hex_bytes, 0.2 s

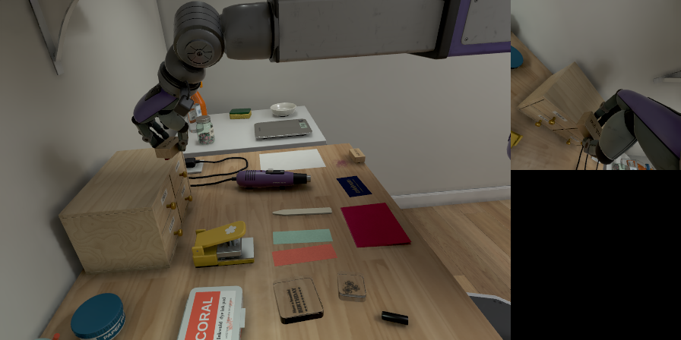R -185 213 533, 4 92 38, -99 -2 14, 27, tips 16 24 122, 21 66 123, 4 65 123, -13 63 120, -28 62 108. Camera 443, -4 47 88, 100 9 0

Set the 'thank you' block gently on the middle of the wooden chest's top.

79CA3687878E80F6E4DD0800800800800800800800800800800800800800800800
